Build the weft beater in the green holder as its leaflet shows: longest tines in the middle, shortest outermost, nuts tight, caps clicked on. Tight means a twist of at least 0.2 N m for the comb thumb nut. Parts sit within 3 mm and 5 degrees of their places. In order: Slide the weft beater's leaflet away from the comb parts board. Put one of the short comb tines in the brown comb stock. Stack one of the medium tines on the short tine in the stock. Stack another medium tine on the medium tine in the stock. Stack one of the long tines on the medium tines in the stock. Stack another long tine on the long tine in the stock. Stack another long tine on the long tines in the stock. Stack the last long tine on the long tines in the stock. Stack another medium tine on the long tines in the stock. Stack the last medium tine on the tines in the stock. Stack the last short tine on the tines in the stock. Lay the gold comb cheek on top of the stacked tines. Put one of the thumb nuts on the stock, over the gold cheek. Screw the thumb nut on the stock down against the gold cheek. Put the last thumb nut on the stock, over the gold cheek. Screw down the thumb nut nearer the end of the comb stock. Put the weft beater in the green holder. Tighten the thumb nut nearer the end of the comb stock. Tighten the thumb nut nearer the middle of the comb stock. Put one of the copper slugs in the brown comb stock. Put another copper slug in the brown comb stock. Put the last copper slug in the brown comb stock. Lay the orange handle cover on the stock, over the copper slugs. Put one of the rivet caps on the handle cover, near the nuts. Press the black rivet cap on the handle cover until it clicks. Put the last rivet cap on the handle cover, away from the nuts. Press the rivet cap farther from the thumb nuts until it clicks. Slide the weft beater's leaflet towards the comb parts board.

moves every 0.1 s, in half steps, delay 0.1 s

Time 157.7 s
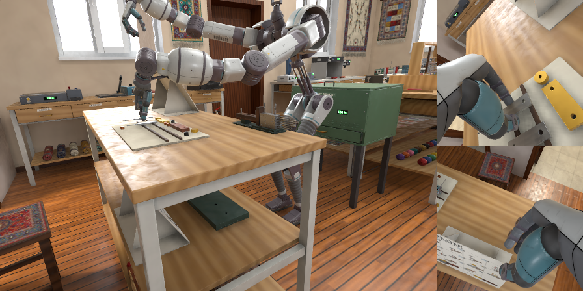C517 R388437653554584503426550456029t521533653i530583654m506583654e468426710 L415544521486599492550500414007t522461653i524421654m509445580e539501528

L578462469501474502500t501492498i501508498e591548435
L596466459503468500500t501491498i501510498
L606464456503464500500t501490497i501511497
L611464458502462499500t501488497i501512497m500500499
L611464458502460499500i502513496
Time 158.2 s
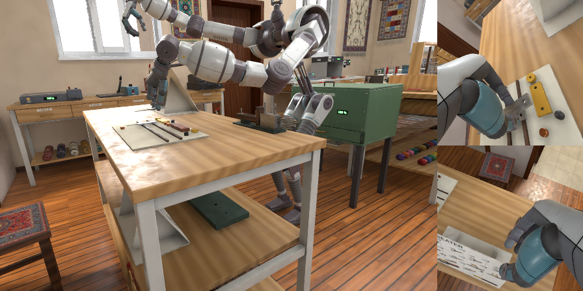C517 R388437653554584503426550456029t521533653i530583654m506583654e468426710 L435533513488599488570500429007t522460653i523421655m509444579e563512513

L611466458502460499500
L611470455502460499500
L612476454502462499500
L612480454502462499500
L611484455500462500500
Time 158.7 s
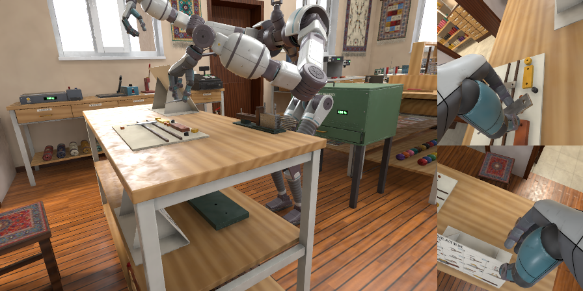C517 R388437653554584503426550456029t521533653i530583654m506583654e468426710 L461526503492599485589501454007t521461653i523422654m509444578e593517500

L608486455500460500500
L609490456502460499500
L609492456502462499500
L611496455500462497500
L610498454499462498500
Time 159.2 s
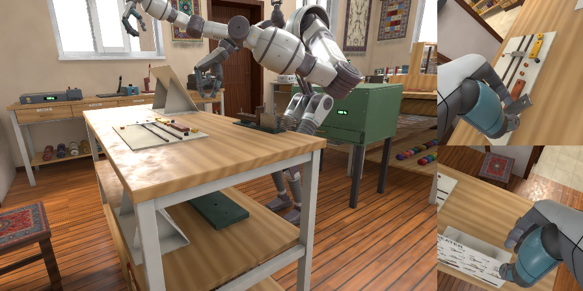C517 R388437653554584503426550456029t521533653i530583654m506583654e468426710 L490522492496599484599502488007t521461653i523422654m509444578e623516494

L610498454499460498500t502487497i502512497
L609498456500460500500
L609498456500462500500e597490513
L608498455500462497500e584506524
L604500456500462497500e575512528
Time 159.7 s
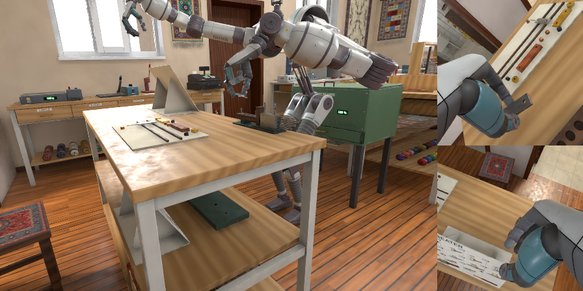C517 R388437653554584503426550456029t521533653i530583654m506583654e468426710 L521521479502599483597503525007t522460653i524421655m509444578e652509493

L596498459499466498500e567512530
L581510467500472497500
L562516475500478497500
L537524485500486497500
L515528493
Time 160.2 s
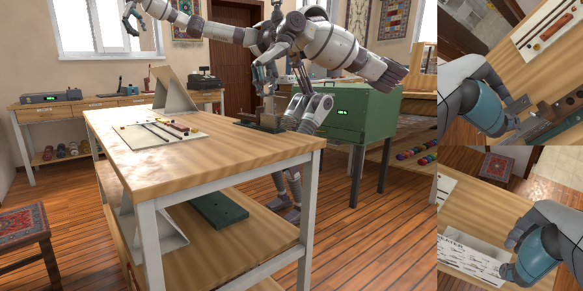C517 R388437653554584503426550456029t521533653i530583654m506583654e468426710 L544522470506599485586502551007t522460653i524421655m509444578e668514501

L503518497499498498500
hold
L500500500499500498500
hold
L500502500
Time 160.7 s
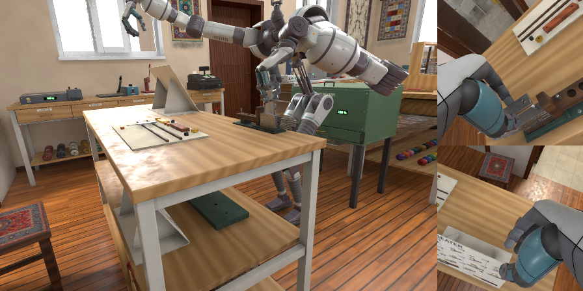C517 R388437653554584503426550456029t521533653i530583654m506583654e468426710 L546526469507599485585502553007t522460653i524421655m509444578e670516503

L497504500502500499500
L496504498500500497500
L496506498500500497500
L499508498
L500510500
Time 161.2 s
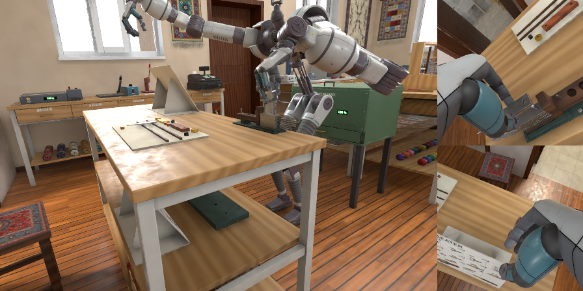C517 R388437653554584503426550456029t521533653i530583654m506583654e468426710 L546527469509598485585500553007t522460653i524421655m509444578e669515503

L500510500
L500512500
L500512500
L500512500
L500512500
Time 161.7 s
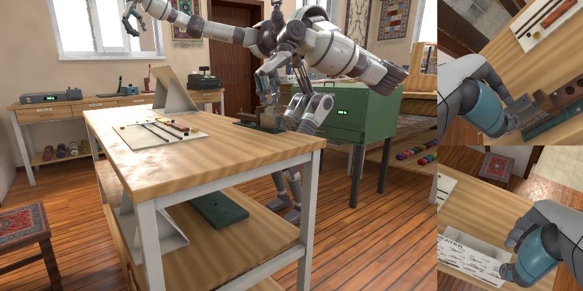C517 R388437653554584503426550456029t521533653i530583654m506583654e468426710 L546529469510598485585500553007t522460653i524421655m509444578e669516503

L500512500
L500512500
L500510500
L500510500
L500510500
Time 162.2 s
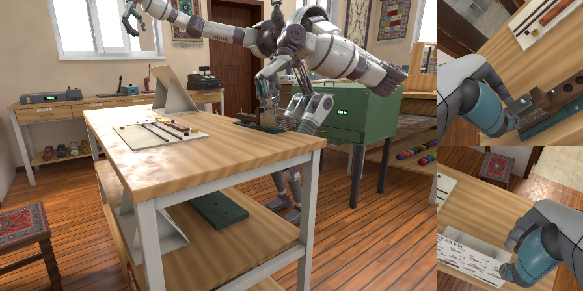C517 R388437653554584503426550456029t521533653i530583654m506583654e468426710 L546533469510598485585500553007t522460653i524421655m509444578e670518505

L500512500
L500498500
hold
hold
hold
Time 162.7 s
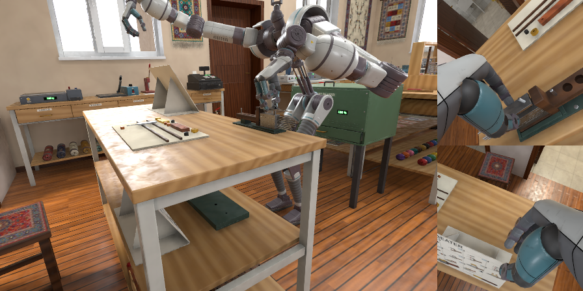C517 R388437653554584503426550456029t521533653i530583654m506583654e468426710 L546534469510598485585500553007t522460653i524421655m509444578e670518505

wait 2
L500500500
L500502500
L500506500
L500508500
L500508500
hold
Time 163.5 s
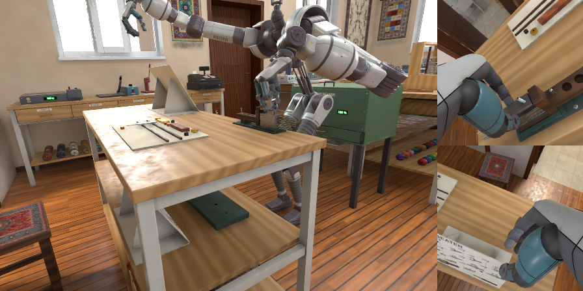C517 R388437653554584503426550456029t521533653i530583654m506583654e468426710 L546534469510598485585500553007t522460653i524421655m509444578e670518505

hold
hold
L500508500t503487496
L500514500
L500516500
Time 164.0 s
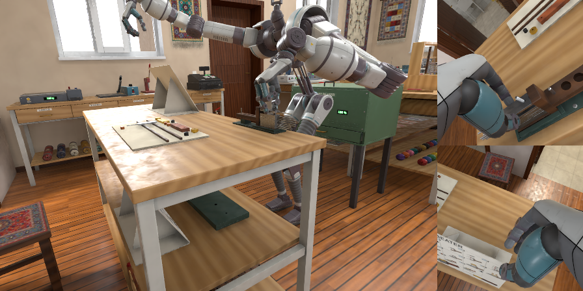C517 R388437653554584503426550456029t521533653i530583654m506583654e468426710 L546536469510598485585500553007t522460653i524421655m509444578e670519506

L500512500
L500508500
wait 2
Lt501494498i501506498
Lt500501500i500501500
Li500499500
hold
Lt501500500i500499500
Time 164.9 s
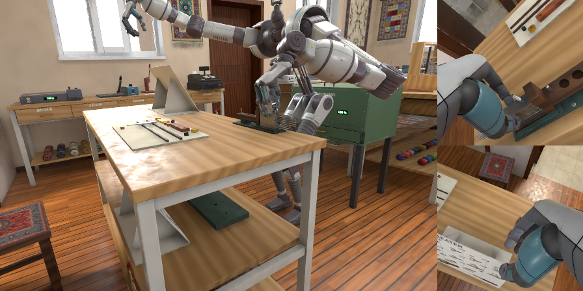C517 R388437653554584503426550456029t521533653i530583654m506583654e468426710 L546538469510598485585500553010t522462653i524420655m509444578e671520507

Lt500501500i500499500
Lt500505500i499495500m500500501
Lt500507500m500501506
Lt499505500i499498500m500500507
Lm500500507
Lm500500504
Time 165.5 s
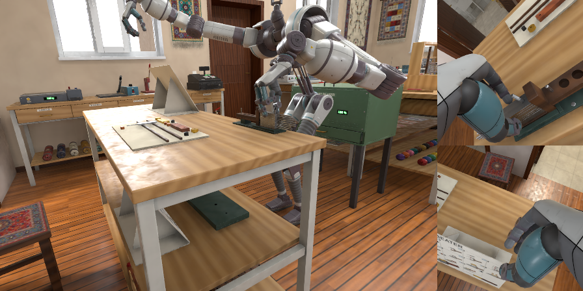C517 R388437653554584503426550456029t521533653i530583654m506583654e468426710 L546538469510598485585500553018t522468653i522415655m509445584e671520507

Lm500500503
Lm500500503
hold
Lm500500503
L500490500t500499500i500501500m500501504
L500472500m500500502
L500448500m500500501
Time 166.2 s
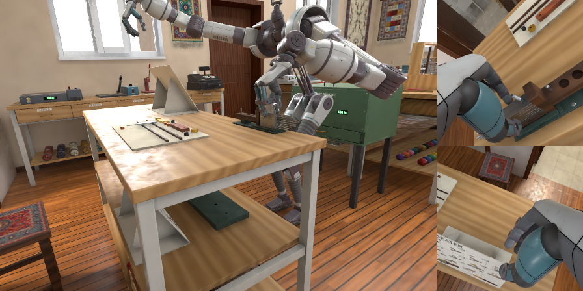C517 R388437653554584503426550456029t521533653i530583654m506583654e468426710 L546538469510598485585500553018t521469653i523415655m509445591e671520506

L500424500
L488420502502496499500
L472438507502490499500
L458464512502484499500e457452455
L446484516501482502500e462434451
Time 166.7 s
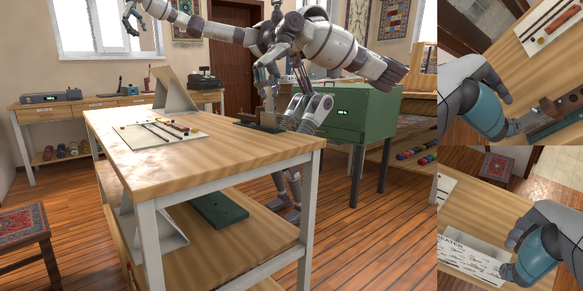C517 R388437653554584503426550456029t521533653i530583654m506583654e468426710 L543521470510598486583500556016t521468653i523416655m509446592e665512499

L440496518501480502500e458422449
L441502520503480503500e447452464
L441502520503478503500e428502482
L438504520503478503500
L436504519503478503500
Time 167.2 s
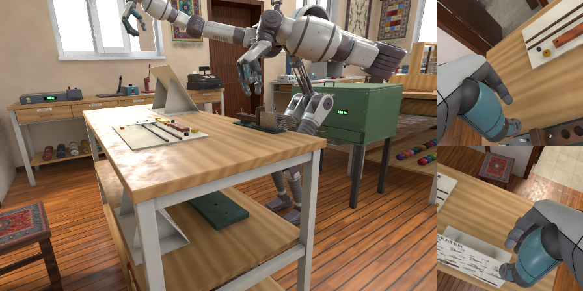C517 R388437653554584503426550456029t521533653i530583654m506583654e468426710 L529520474512599489571499570016t521468653i523416655m509446592e652500489

L421504524503474503500
L406502531501468502500
L393502537500464503500
L388504538500462503500
L393506537501464504500
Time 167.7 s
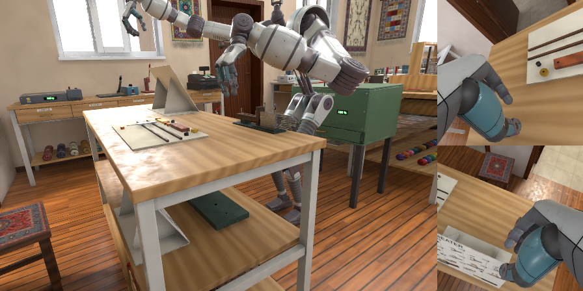C517 R388437653554584504426550456029t521533653i530583654m506583654e468426710 L508520481511599494551499586016t521468653i523416655m509446592e619514493

L402506532501468504500e380500527
L409510531500468503500e405452498
L409512528498468504500e414412480
L406514531499466506500e414404483
L400518533501464504500e402412501
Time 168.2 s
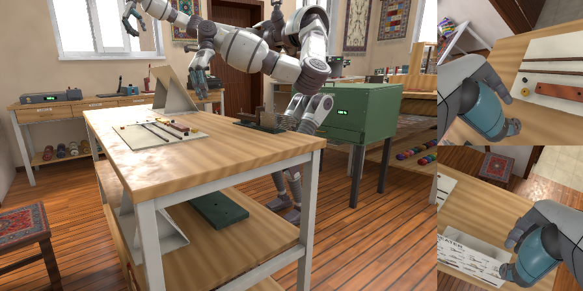C517 R388437653554584503426550456029t521533653i530583654m506583654e468426710 L482522490510600498523500597016t521468653i523416655m509446592e589508496

L394522535501462504500e390424521
L389524535499462506500e385438540
L390526536498462507500e382456558
L390530536498462507500e380476578
L390532539498462507500e380488597
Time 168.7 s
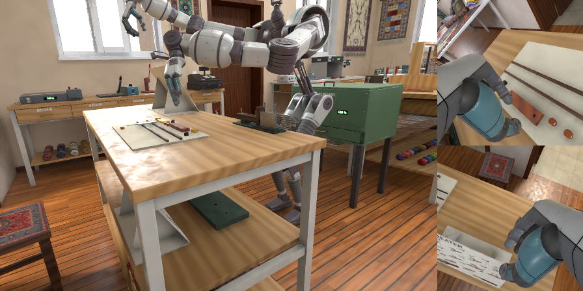C517 R388437653554584503426550456029t521533653i530583654m506583654e468426710 L455528498506600501489500599016t521468653i523416655m509446592e560490503

L391534538499464506500e383490610
L396534537499466506500e386484620
L412530531497470505500
L429524527497476505500
L453518518498482504500
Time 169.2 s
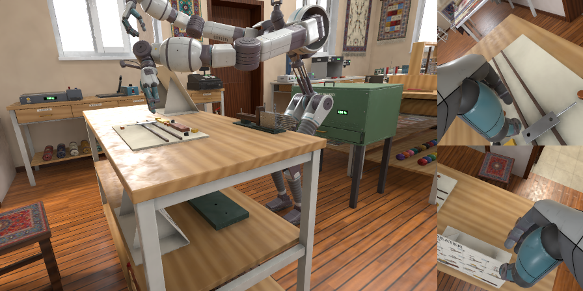C517 R388437653554584503426550456029t521533653i530583654m506583654e468426710 L428536507502600501458500591016t521468653i523416655m509446592e530485532

L469512513497490503500
L484510506498496501500
L494506502
hold
hold
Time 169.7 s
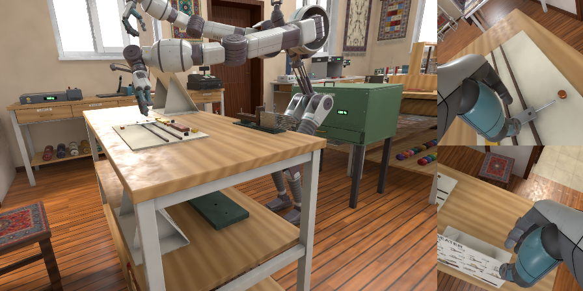C517 R388437653554584503426550456029t521533653i530583654m506583654e468426710 L420538510501600501449500586016t521468653i523416655m509446592e520480547

L504518505
L505534509498502501500
L505540509
L503532503
L502526499
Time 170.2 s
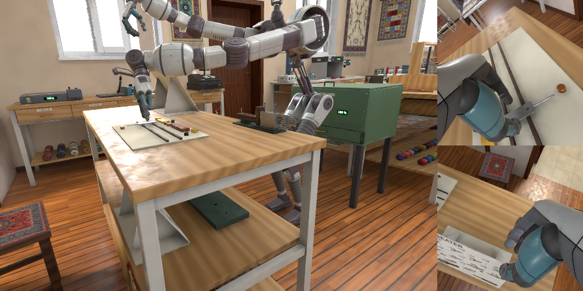C517 R388437653554584503426550456029t521533653i530583654m506583654e468426710 L421543511500600500450500587016t521468653i523416655m509446592e522484546

L500522500
L501520502
L501518502
L500514500
hold
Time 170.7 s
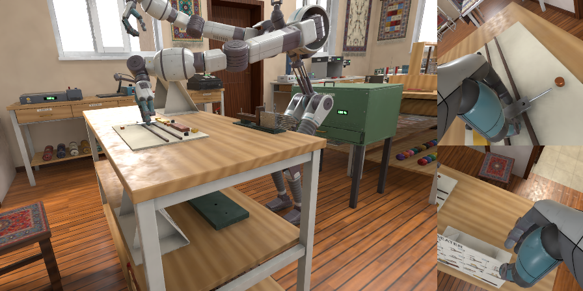C517 R388437653554584503426550456029t521533653i530583654m506583654e468426710 L422549511500600500450500587016t521468653i523416655m509446592e522486547

L498506501501500502500
hold
hold
L499506498t500499500i500502500
Lt500496500i501506500
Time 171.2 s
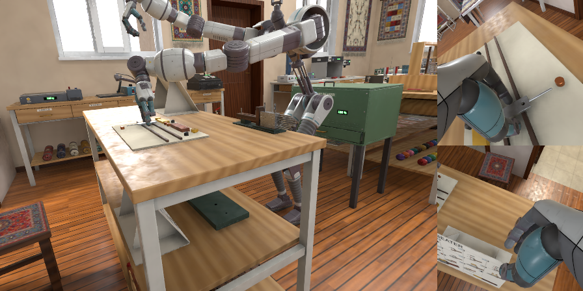C517 R388437653554584503426550456029t521533653i530583654m506583654e468426710 L422549511500600499450500587016t521468653i523416655m509446592e522487547

Lt500496500
L498506501t500496500i501506500
Lt500496500i501506499
Lt500496500
Lt500498499i501506498
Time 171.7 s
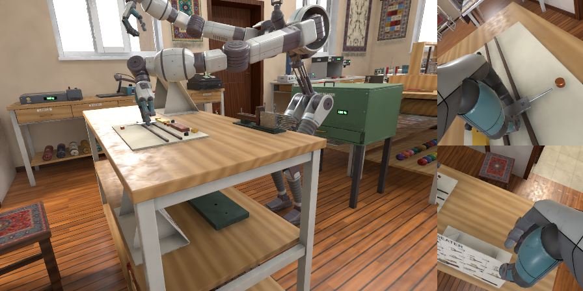C517 R388437653554584503426550456029t521533653i530583654m506583654e468426710 L422549511500600499450500587009t522463653i523420655m509446592e522487547

Lt501493498i502511497m500500497
Lt501488496i502515496m500501496
Lt501487496i502515496m500500496
Lm500500496
Lt501488497m500500496
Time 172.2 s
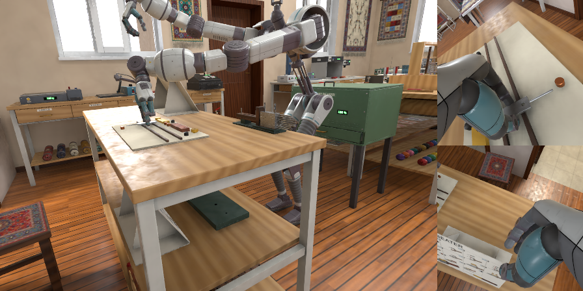C517 R388437653554584503426550456029t521533653i530583654m506583654e468426710 L422549511500600499450500587007t522461653i523422655m509446589e522487547

Lm500500496
Lm500500496
hold
L498502501m500500496
L498488501
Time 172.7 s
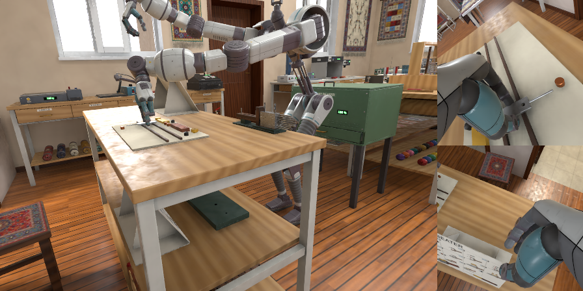C517 R388437653554584503426550456029t521533653i530583654m506583654e468426710 L422549511500600499450500587007t521461653i523422655m509446582e522487547

L500470500502502499500
L510454497500512500500i502513496m500499499
L524450491500526500500e551506414
L543462483501540502500
L553470479503552500500
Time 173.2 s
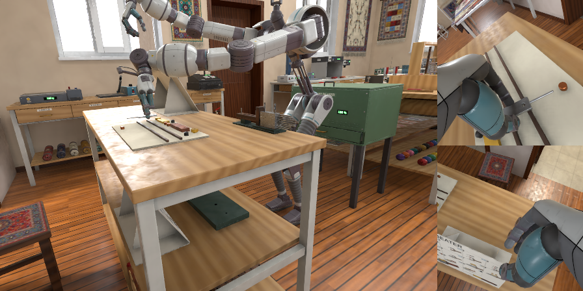C517 R388437654554584503426550456029t521533653i530583654m506583654e468426710 L424540510500600499461501592008t521462653i524423655m509445579e527487538

L562478477502562499500
L566476476502572499500e620506378
L573474476503576500500e631496382
L578472475503578500500e637490392
L576472476503578500500e637486405
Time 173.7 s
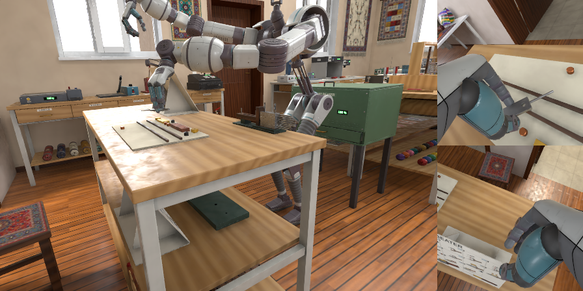C517 R388437653555584503426550456029t521533653i530583654m506583654e468426710 L438535505500600499513501599008t521462653i524423655m509445579e555490507

L575472474503578500500e634480418
L573474476504578499500e635476428
L572472474504578499500e629472440
L575478474503578500500e627472450
L574476473503580500500e622468459
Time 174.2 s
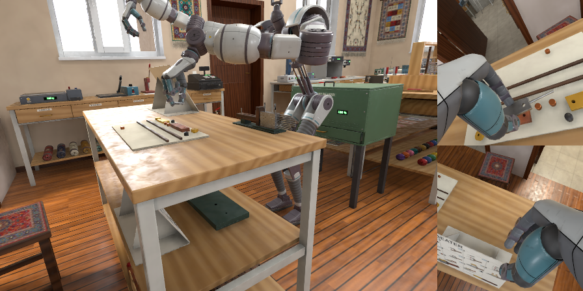C517 R388437653554584503426550456029t521533653i530583654m506583654e468426710 L457528499501600500573500568008t521462653i524423655m509445579e588485487

L574480473503580500500t503487496e611468468
L574482473504578502500
L572488474506576501500
L569488474504574499500
L566490474503574500500
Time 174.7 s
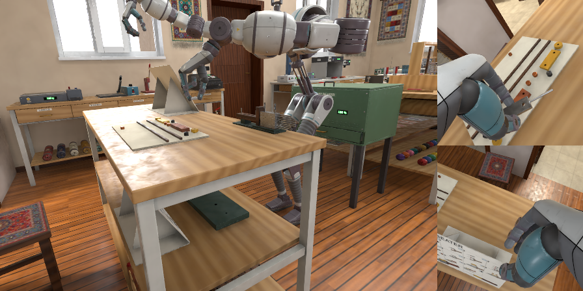C517 R388437653554584503426550456029t521533653i530583654m506583654e468426710 L478523492501600500600499499008t522462653i524423655m509445579e615478480

L566494474503574500500
L569496474503576500500
L571496473504578499500e510496500
L572498474503578497500
L569496474502578499500
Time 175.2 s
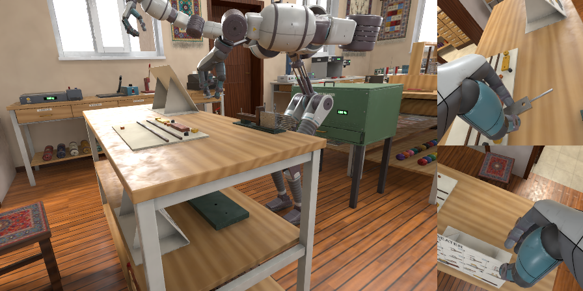C517 R388437653554584503426550456029t521533653i530583654m506583654e468426710 L496522486500600500578500437008t522462653i524423655m509445579e624476479

L571500475502578499500
L571498475503578497500
L572498474502578496500e474498500
L572496474500578497500e479492499
L572496474500578497500e482494500
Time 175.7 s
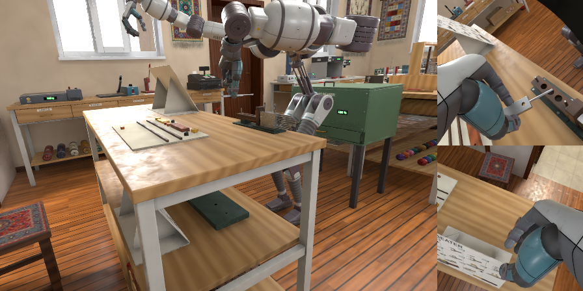C517 R388437653554584503426550456029t521533653i530583654m506583654e468426710 L514521479500600500520500402008t522462653i524423655m509445579e622476479

L572498474500578497500e484496500
L565498478499572496500e490498500
L553498482499560496500e494492499
L543500486499550496500e502470496
L540498485500546497500e506442492
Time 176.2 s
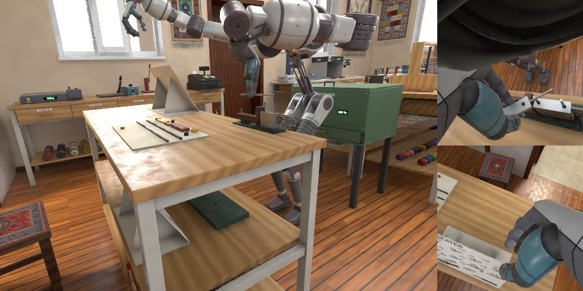C517 R388437653554584503426550456029t521533653i530583654m506583654e468426710 L530521474500600500461500408008t522462653i524423655m509445579e620475479

L543498486500544497500e511430491
L543496486499544498500e512428493
L543498486499544498500e515434496
L543502486500544500500t501487497e513446497
L541512487502542499500e518460500
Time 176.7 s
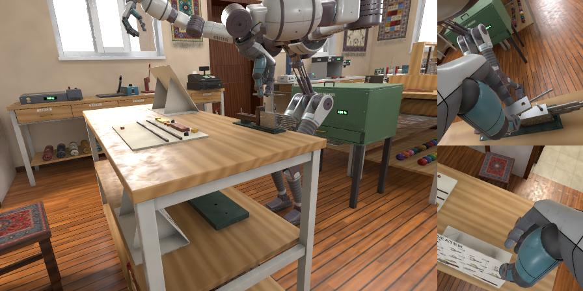C517 R388437653554584503426550456029t521533653i530583654m506583654e468426710 L540521471501600499431500428008t522462653i524423655m509445579e623459477

L531522490499530498500e513480500
L513524494499516498500
L504522499
hold
hold
